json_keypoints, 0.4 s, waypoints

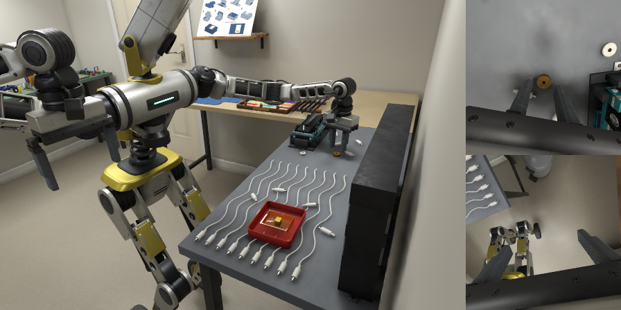R 296 -338 258, 0 0 -100, 0 -100 0, 110. L 485 433 38, 0 0 -100, -97 24 0, 36. Base. Camera 825 -531 510, -59 68 -45, 78 63 -7
{"right": {"points": [296.4, -337.6, 378.3, 296.5, -272.6, 258.3, 296.3, -402.6, 258.3]}, "left": {"points": [485.0, 433.1, 157.9, 457.7, 440.2, 37.9, 512.2, 426.4, 37.9]}, "base": [0.0, 0.0, 0.000]}

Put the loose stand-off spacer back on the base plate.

{"right": {"points": [296.1, -337.6, 378.4, 296.2, -272.6, 258.4, 296.1, -402.6, 258.4]}, "left": {"points": [484.7, 432.5, 135.4, 457.6, 439.6, 15.4, 512.0, 425.8, 15.4]}, "base": [-0.1, -0.1, 0.000]}
